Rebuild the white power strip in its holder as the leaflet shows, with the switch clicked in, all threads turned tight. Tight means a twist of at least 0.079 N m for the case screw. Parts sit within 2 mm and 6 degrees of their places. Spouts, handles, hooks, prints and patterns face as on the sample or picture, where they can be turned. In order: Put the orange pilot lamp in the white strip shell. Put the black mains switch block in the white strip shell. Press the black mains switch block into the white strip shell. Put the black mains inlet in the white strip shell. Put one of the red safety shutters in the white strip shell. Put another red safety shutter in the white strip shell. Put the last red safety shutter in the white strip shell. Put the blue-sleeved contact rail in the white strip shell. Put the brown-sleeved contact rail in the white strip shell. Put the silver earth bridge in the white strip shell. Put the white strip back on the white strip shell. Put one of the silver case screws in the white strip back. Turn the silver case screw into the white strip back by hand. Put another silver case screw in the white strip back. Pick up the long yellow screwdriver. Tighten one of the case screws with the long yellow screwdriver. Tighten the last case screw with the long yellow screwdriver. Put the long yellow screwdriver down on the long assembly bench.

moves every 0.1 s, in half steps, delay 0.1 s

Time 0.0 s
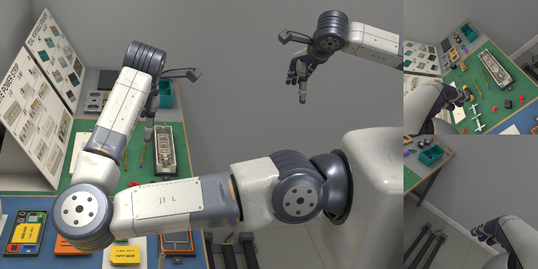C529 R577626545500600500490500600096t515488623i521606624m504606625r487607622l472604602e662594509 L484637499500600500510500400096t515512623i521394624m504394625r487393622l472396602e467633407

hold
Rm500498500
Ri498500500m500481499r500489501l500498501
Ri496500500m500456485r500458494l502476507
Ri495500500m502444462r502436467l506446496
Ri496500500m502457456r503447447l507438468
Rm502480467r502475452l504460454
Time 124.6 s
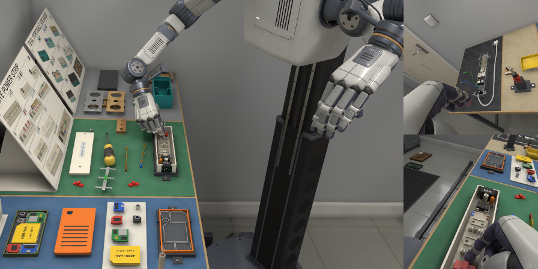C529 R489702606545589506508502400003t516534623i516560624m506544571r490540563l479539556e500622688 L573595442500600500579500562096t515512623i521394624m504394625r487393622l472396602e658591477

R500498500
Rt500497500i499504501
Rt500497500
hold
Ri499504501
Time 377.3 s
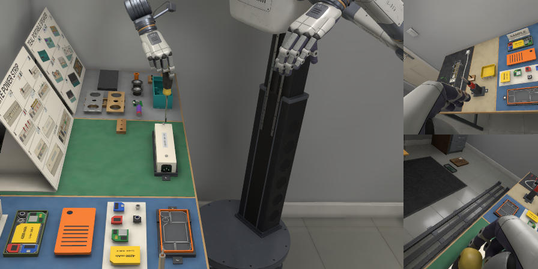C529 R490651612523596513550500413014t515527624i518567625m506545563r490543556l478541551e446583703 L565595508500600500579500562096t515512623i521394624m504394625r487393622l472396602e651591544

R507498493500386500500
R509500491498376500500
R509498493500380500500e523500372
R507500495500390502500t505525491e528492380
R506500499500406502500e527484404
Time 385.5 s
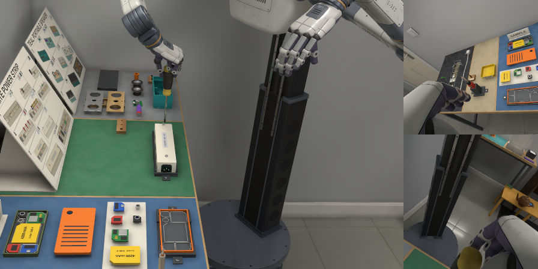C529 R491651610495597523597499526014t518526624i518567625m506545563r490543556l478541551e453589665 L566595508500600500579500562096t515512623i521394624m504394625r487393622l472396602e651591544

hold
R498500500
hold
hold
R500500504
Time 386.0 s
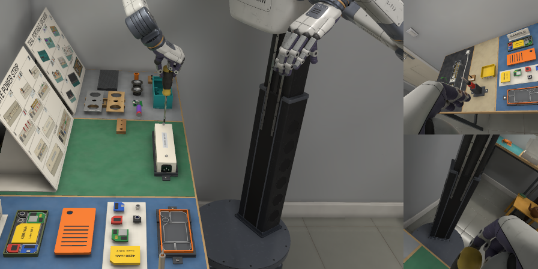C529 R491651610494597522595499531014t518526624i518567625m506545563r490543556l478541551e453589664 L565595508500600500579500562096t515512623i521394624m504394625r487393622l472396602e651591544

R499502510
R499504512
R499506510
R499510506
R498512502
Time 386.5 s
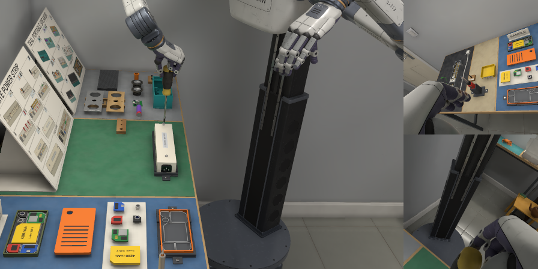C529 R491652612494597522595499531014t518526624i518567625m506545563r490543556l478541551e453589666 L565595508500600500579500562096t515512623i521394624m504394625r487393622l472396602e651591544

R500512500500508500500
R500508498500522500500
R496504498500546500500e486500538
R494502499500570500500
R490502501500594500500
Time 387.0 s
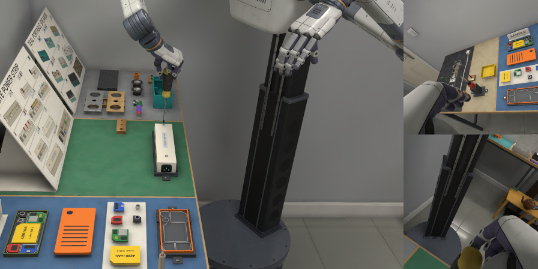C529 R490654612498597523599499512014t518527624i518567625m506545563r490543556l478541551e451590672 L566595508500600500579500562096t515512623i521394624m504394625r487393622l472396602e651591544

R490504503500612500500e475500616
R489504505500622500500e481494627
R491502505500624500500e487482626
R493504507498614500500e495478609
R495504507498596500500e497466579
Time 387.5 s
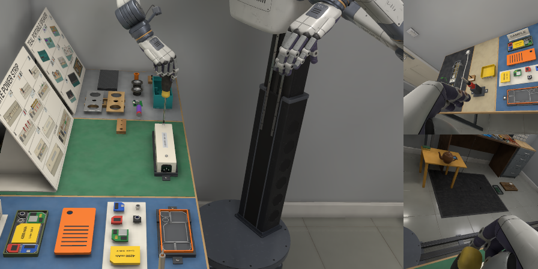C529 R489654612517597516568500427014t518527624i518567625m506545563r490543556l478541551e447588700 L565595509500600500579500562096t515512623i521394624m504394625r487393622l472396602e651591544

R496504504498578500500
R496504504500572500500e498464536
R499504506500570500500
R501504508500568500500
R501504506500566500500
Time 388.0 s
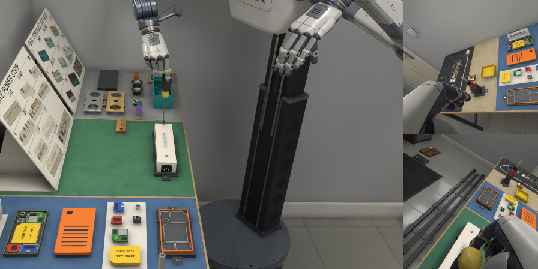C529 R488654613523597503516500401014t518527624i518567625m506545563r490543556l478541551e446582708 L566595508500600500579500562096t515512623i521394624m504394625r487393622l472396602e651591544

R499504506500572500500
R499504506500584500500
R501504508500596502500e517574492
R503504506500610502500e517582458
R503502506500616502500
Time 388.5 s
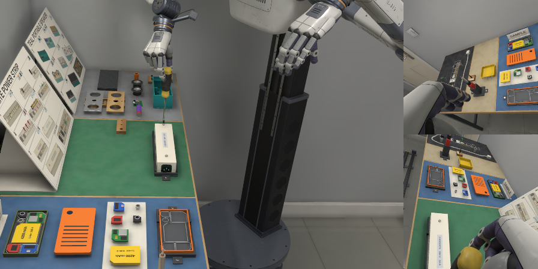C529 R488654614520597487447500415014t518527624i518567625m506545563r490543556l478541551e450598711 L566594509500600500579500562096t515512623i521394624m504394625r487393622l472396602e651591544

R504502504500614500500
R506502503500600502500e532582396
R506502503502574502500
R504502502502550502500
R500502502502526500500
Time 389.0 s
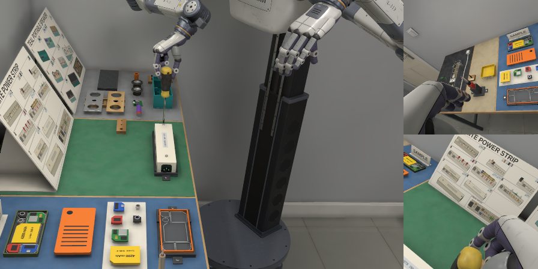C529 R489654614505597477402499478014t518527624i518567625m506545563r490543556l478541551e457615692 L566595508500600500579500562096t515512623i521394624m504394625r487393622l472396602e651591544

hold
hold
R500502500
hold
R500500500
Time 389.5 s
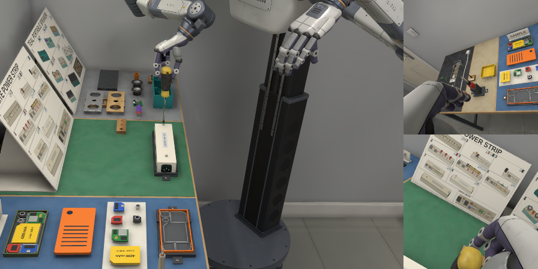C529 R489654615503597477401500485014t518527624i518567625m506545563r490543556l478541551e458616691 L565595509500600500579500562096t515512623i521394624m504394625r487393622l472396602e651591544

R500494500
R500488500500496500500
R500484498500484500500
R498486496500464500500e478464533
R496492496500436500500e471444562
